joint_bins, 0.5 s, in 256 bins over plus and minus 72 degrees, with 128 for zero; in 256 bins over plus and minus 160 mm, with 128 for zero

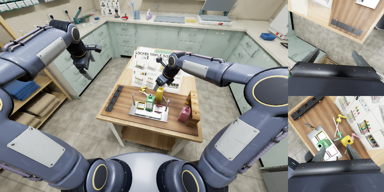R joints -10 25 9 90 -16 55 -23, 519 -89 215, 24 25 -94, 73 -68 0, 70. L joints 3 14 10 75 -29 73 99, 535 303 329, 35 7 -93, -93 -3 -36, 110. Torso joints 524. Base. Camera 50 2 673, 64 1 -77, 1 -100 0

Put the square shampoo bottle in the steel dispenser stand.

147 139 137 109 135 143 77 162 128 128 128 128 128 128 128 255 128 128 128 128
